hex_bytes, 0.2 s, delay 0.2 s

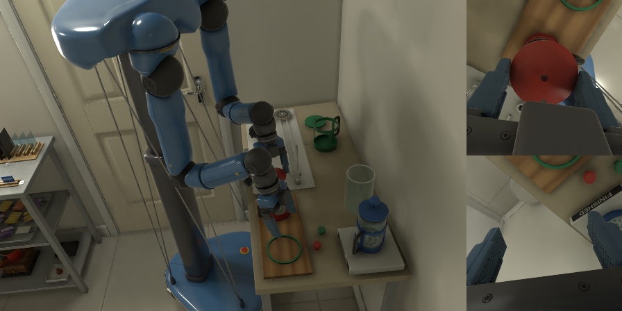R 39 917 790, 26 95 -15, 52 -1 85, 94. L 30 935 1023, 11 96 -27, -93 0 -37, 75. Base. Camera 1136, -8 63 77, 99 12 0

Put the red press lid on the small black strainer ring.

8008008008008008000007FB80181A800800800470800800800
